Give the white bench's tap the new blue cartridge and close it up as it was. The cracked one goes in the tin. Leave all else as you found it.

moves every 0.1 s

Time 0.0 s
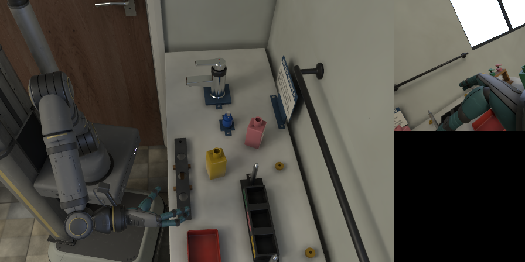C553 R483697345566525571575487435081t513490603i518589604m503590605e414651392

hold
R500498500
R500492500e500492500
R501483500e500483500
R501474500e500475500
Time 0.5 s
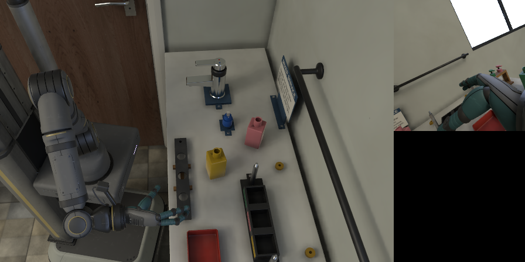C553 R483695345566525571575487435081t513490603i518589604m503590605e414649392

R501468500e499472502
R500468500e499472502
R500469499e499473502
R501473499e500474500
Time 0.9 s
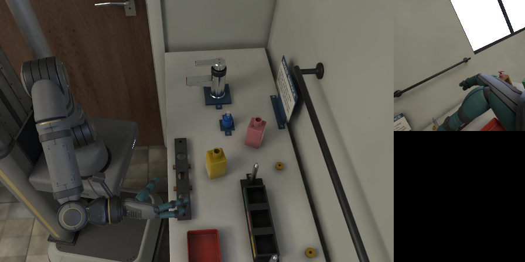C553 R483684345566525571575487435081t513490603i518589604m503590605e413639393

R501474499e500474500
R501475500e500474499
R501475500e500474499
R501479500e501474498
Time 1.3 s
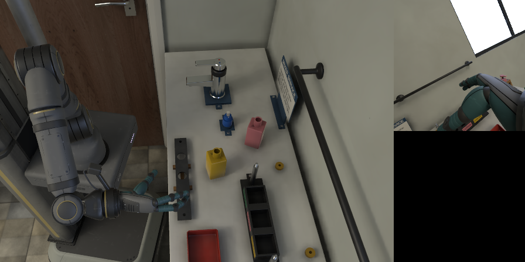C553 R483675345566525571575487435081t513490603i518589604m503590605e413631393

R501486500e502479497
hold
hold
hold
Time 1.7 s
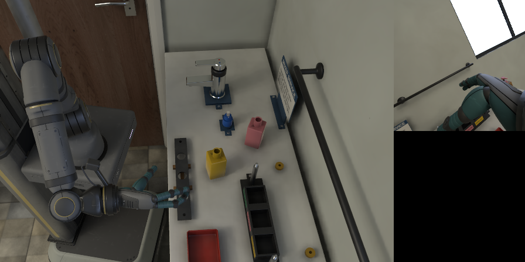C553 R483672345566525571575487435081t513490603i518589604m503590605e414625392

hold
R501499501
R503501505502497502500
R506503513504494505500
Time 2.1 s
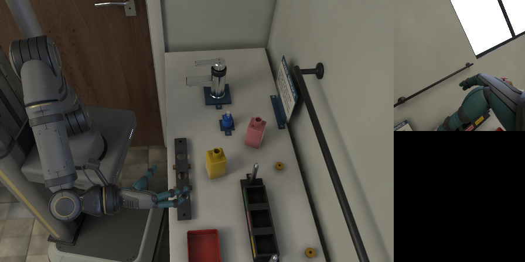C553 R484672346566525571575488435081t513490603i518589604m503590605e414625392

R510507523507490510500
R512510533510486515500
R513514542512482521500
R513518551514479527500
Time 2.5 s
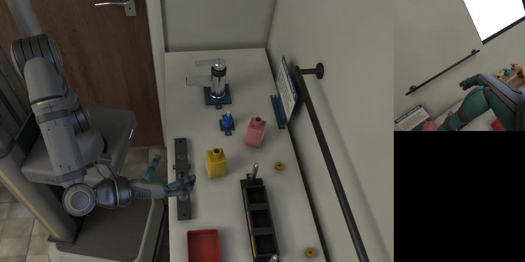C553 R486675356550526583584506447081t513490603i518589604m503590605e414625393

R510521557513478533500
R505525561511478540500
R499527561506479545500
R493529558500481550500
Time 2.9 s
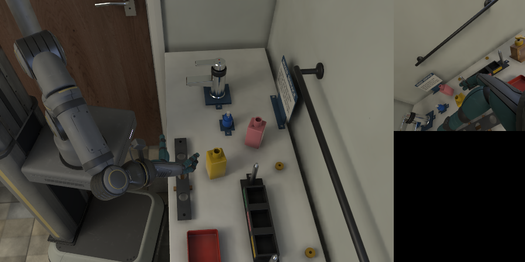C553 R487683377516527595583549472081t513490603i518589604m503590605e416625395

R488530552492485552500
R485529543482489553500
R484526532472494550500
R487521520462499544500
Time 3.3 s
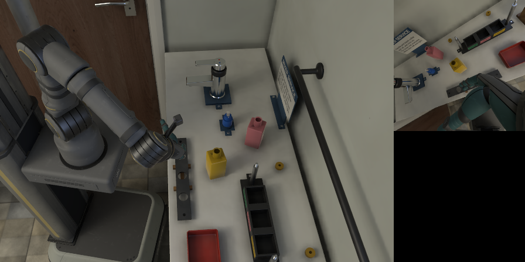C553 R482694393481540589545585472081t513490603i518589604m503590605e417625399

R494514508454503534500
R504506502449507522500
R514502508452512511500
R521499518457515501500
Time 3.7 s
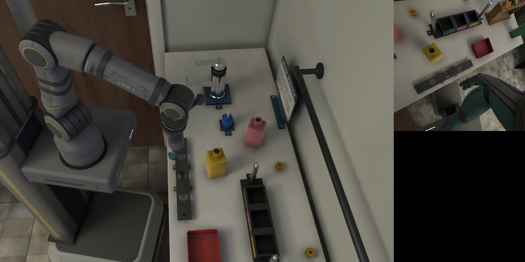C553 R481698395467573560515567427081t513490603i518589604m503590605e417625403

R525498525462516492500
R527496528465514484500
R528494531468511477500
R529491534473508471500
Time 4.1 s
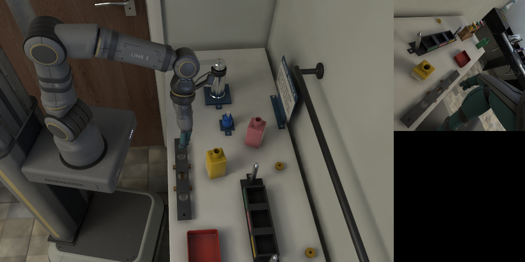C553 R490698402486595527508529404081t513490603i518589604m503590605e417625406

R529487538479505468500e498500504
R527484541485502467500e498500503
R524482545490500467500
R521481549494498467500
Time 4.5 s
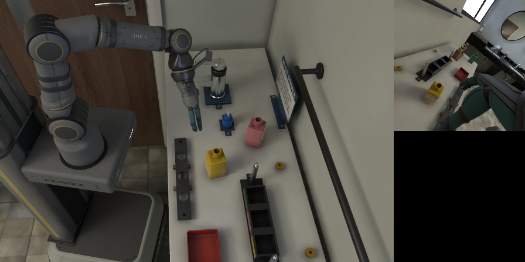C553 R500694414521597507509505401081t513490603i518589604m503590605e416625407

R516482547497497470500
R511484540500496475500
R507487533502496481500
R504490525503497486500
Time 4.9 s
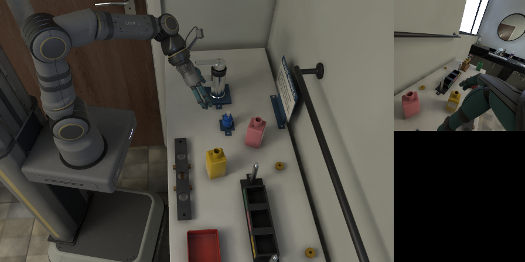C553 R506688429550586506514499401081t513490603i518589604m503590605e415625408

R503493517502498491500
R502496508501499495500
hold
hold
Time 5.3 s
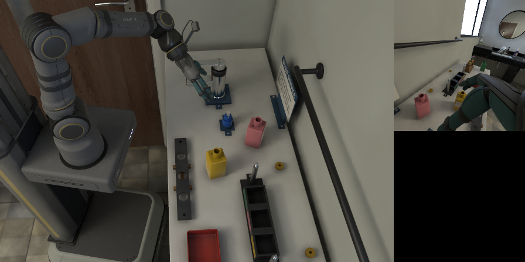C553 R506686433557582509516500401081t513490603i518589604m503590605e415625409

hold
hold
hold
R501500498
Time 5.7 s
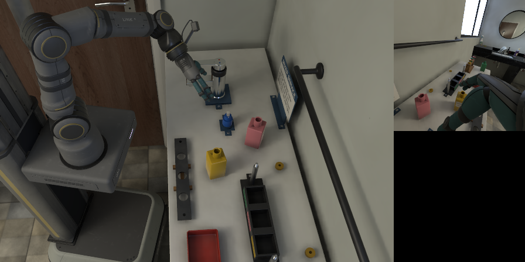C553 R506686433557582509516500401081t513490603i518589604m503590605e415625409

hold
hold
hold
hold
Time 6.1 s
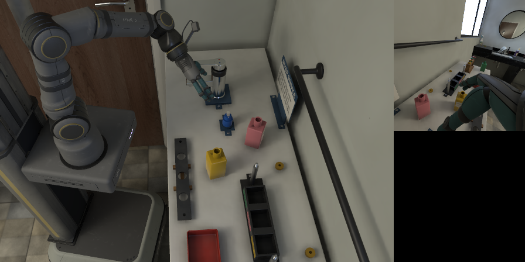C553 R507686433557582509516500401081t513490603i518589604m503590605e415625409

B500507503
B501520510
B501536518
B501548525
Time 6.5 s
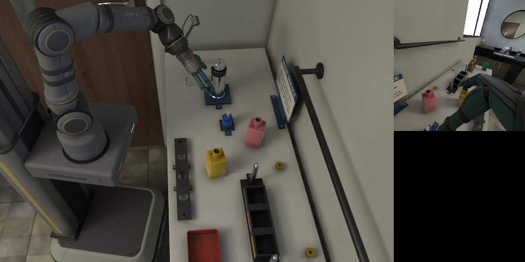C553 R507686443556582511518500402081t513490603i518589604m503590605e416625417

B500554527
B501553527
B501546523
B501533517
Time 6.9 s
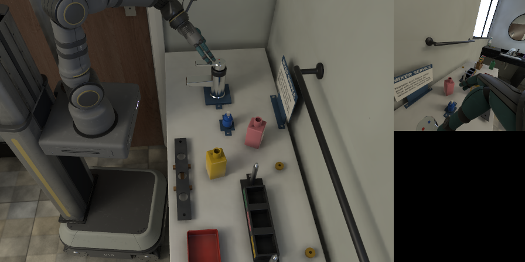C553 R507686475555582515526499403081t513490603i518589604m503590605e419625441

B500516508
hold
R500499496
hold
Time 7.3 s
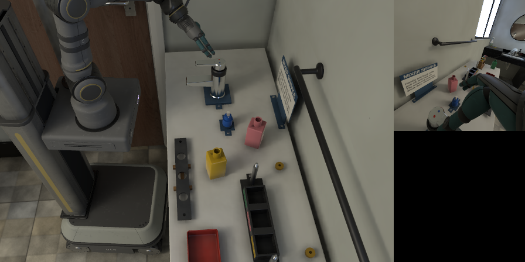C553 R507686479555582516527500404081t513490603i518589604m503590605e419625445

hold
hold
hold
R509510501t500501500i500499500m500499500
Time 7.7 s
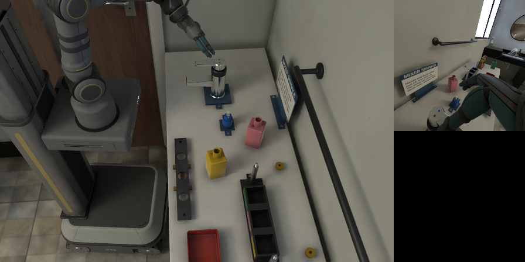C553 R507686480555582516527500404081t513490603i518589604m503590605e419625445

R517522504t500506501i500494501m500493500
R526536506t500511501i500489501m500488500
R530545507500499500500t500508501i500493501m500488500
R526547506t500506500i500495500m500495500
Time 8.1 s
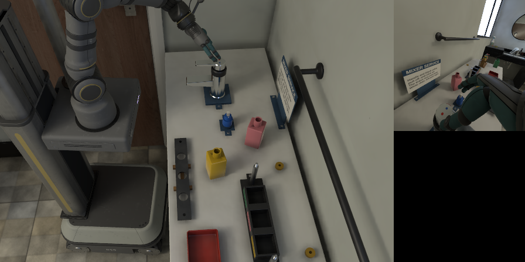C553 R514696482555582515527500404068t513499605i518580606m503579605e428626449

R519544504501499500500t500505500i500497500m500499500
R510536502t501524499i500484500m500493499
R504527500t500502500i500499500m500499500
R501517499t500496500i500502500
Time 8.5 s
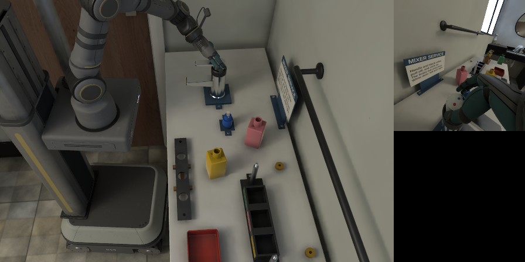C553 R519709483555582516528500404047t513512605i518570606m504574605e437630454

R500509499t499489499
Rt500495499m500501500
Rt500498500
hold
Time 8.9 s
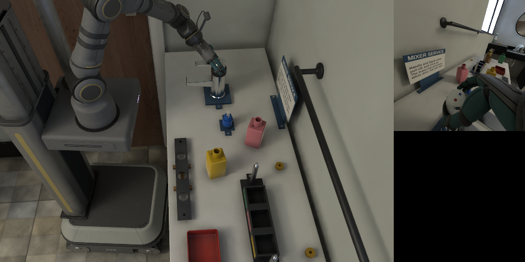C553 R519711483555582517528500404061t513502604i518576606m503576605e438630455

hold
hold
hold
R500498499
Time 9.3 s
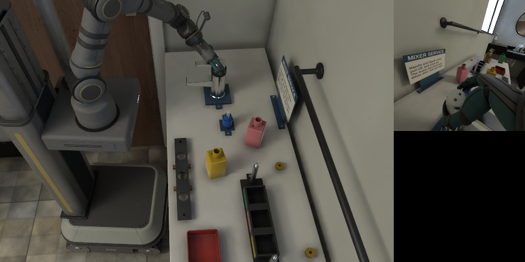C553 R519711483555582517528500404061t513502605i518576606m503576605e438630454

R499497498
hold
hold
hold
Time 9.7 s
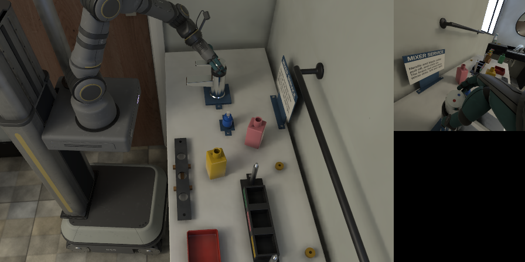C553 R518711483555582517528500404061t513502605i518576606m503576605e437630454

Rt500502500i500499500m500497500
Rt500504500i500497500m500495500
Rt500504500m500495500
Rt500504500i500497500m500495500
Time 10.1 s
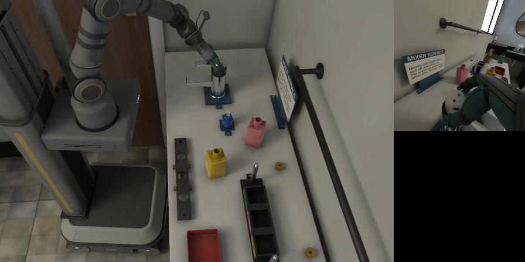C553 R518711483555582517528500404055t513505605i518574606m504572605e437630454

Rt500504500i500497500m500495500
Rt500504500i500497500m500495500
Rt500504500i500497500m500495500
Rt500504500i500496500m500495500
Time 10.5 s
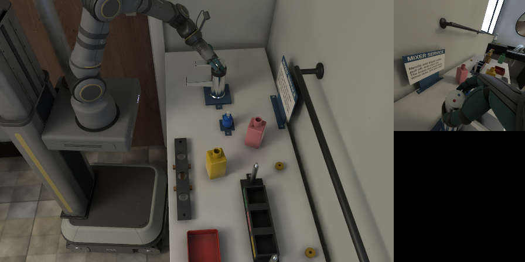C553 R518711483555582517528500404047t513509605i518570606m504566605e437630454

Rt500504500m500495500
Rt500504500i500496500m500499500
Rt500499500i500495500
Ri500495500m500501500
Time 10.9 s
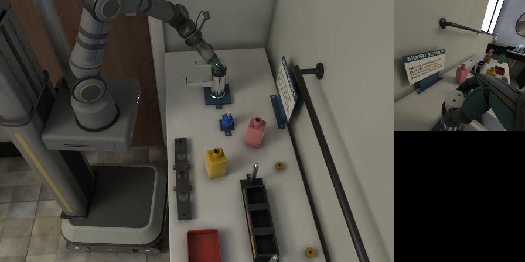C553 R518711483555582516528500404041t513511605i518566606m504565606e437630454

Ri500494500
Rt500508499i500495499m500497499
Rt501525495i500485496m500491498
Rt503537488i499476492m500486496
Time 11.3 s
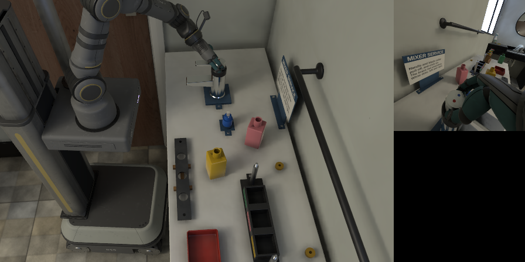C553 R518711483555582517528500404038t513513604i518563605m504564605e437630454

R500499499t503533490i499478493m500488497
R500496499t503530491i499479494m500487497
R500492499t503534489i499477493m501486496
R500489499t504538486i499474491m501485495
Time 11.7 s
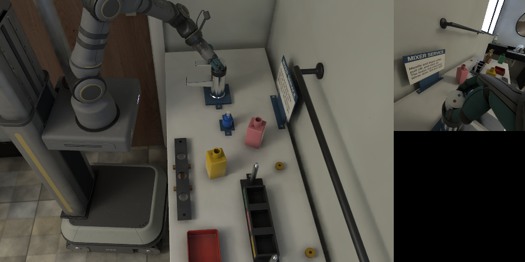C553 R519710483555582516528500404036t512514604i518562605m503564605e437630454

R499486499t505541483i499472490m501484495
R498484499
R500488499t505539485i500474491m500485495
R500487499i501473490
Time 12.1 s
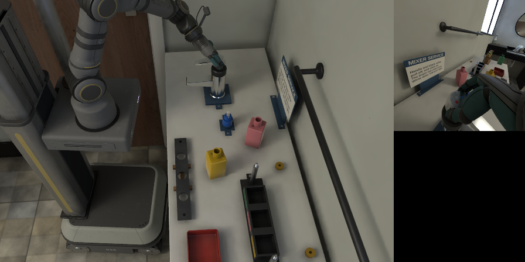C553 R519706483555582517528500404035t513515604i516562605m503563605e435629453

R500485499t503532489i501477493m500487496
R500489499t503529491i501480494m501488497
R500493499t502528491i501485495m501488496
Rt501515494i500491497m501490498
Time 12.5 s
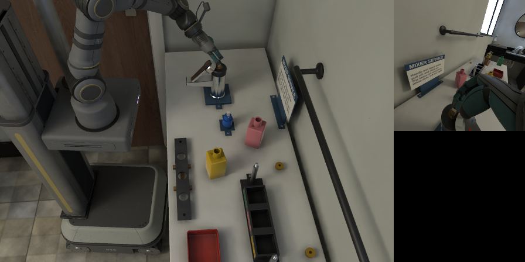C553 R518702483555582517528500404000t515537598i517545601m503552602e433628452

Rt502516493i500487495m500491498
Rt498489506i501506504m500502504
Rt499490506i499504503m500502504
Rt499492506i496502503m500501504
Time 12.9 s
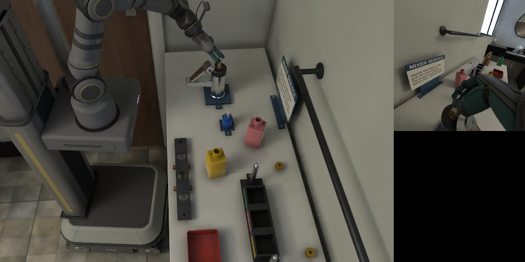C553 R518702483555582517528500404002t513534602i519548604m504549604e433628452

Rt500500502i498498501m500497501
Rt500504501i500496500m500495500
R499500499t500495500i500504500m500504500
R496501499501502499500t500488500i500511500m500511500
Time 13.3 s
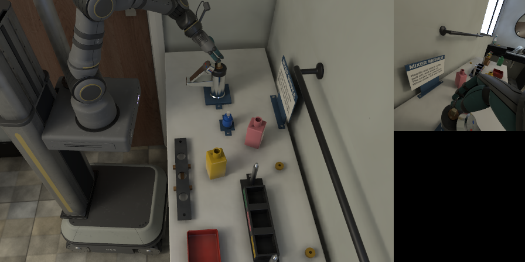C553 R518702483555582516528500404001t513533605i518547605m504546605e433628452

R492502498501503499500t500482500i500516500m500517500
R489502498502504499500t500481500i500518500m500518500
R488502498502504499500t500481500i500518500m500518500
R488503498502504499500t500484500i500516500m500515500
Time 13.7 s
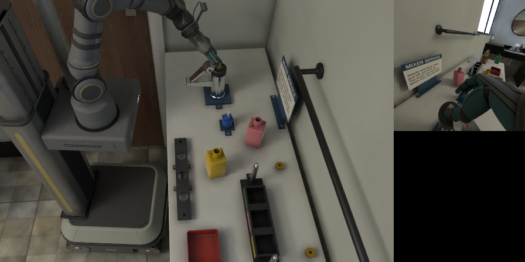C553 R515703483557581516525502403042t513512605i518567606m504567606e432628452

R488503498501505499500i500510500
R488503498501505499500
R488503498501504499500
R489504498501504499500e489499507
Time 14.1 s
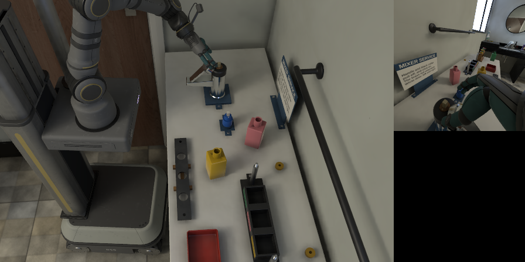C553 R511704482559580514519503402062t513502605i518577606m503576606e431627452

R489503498501504499500e483499513
R489504498502504499500e479500517
R489502498502504498500e477500517
R489504498502504499500e477502520
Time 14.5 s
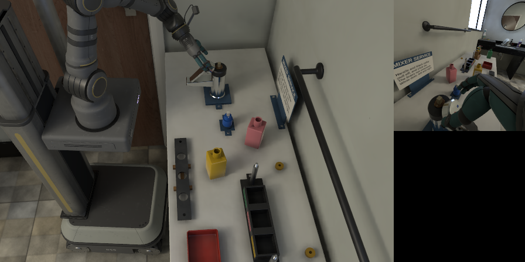C553 R507705482560579513515504401062t513502605i518577606m503577606e425627456

R489504498502505498500e475504522
R493505499502504498500e478506523
R498508500501503498500
R504510500501502499500
